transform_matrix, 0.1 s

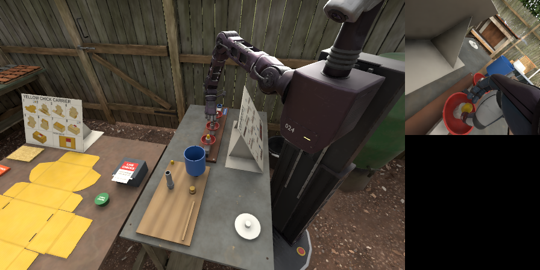R 107 -491 122, 0 0 -100, 55 83 0, 24, tips 13 21 104, 19 58 105, 5 57 105, -8 34 55, -18 33 49. Base. Camera 603 221 758, -39 -65 -65, -85 53 -3
matrix: -0.834 0.552 0.002 0.107 0.552 0.834 -0.003 -0.491 -0.003 -0.001 -1.000 0.122; gripper: 0.024; thumb: 0.013 0.021 0.104; index: 0.019 0.058 0.105; middle: 0.005 0.057 0.105; ring: -0.008 0.034 0.055; little: -0.018 0.033 0.049
base: 0.000 0.000 0.000

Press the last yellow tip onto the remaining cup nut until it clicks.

matrix: -0.850 0.526 0.003 0.129 0.526 0.850 -0.002 -0.492 -0.004 0.000 -1.000 0.137; index: 0.020 0.059 0.105; little: -0.018 0.033 0.050
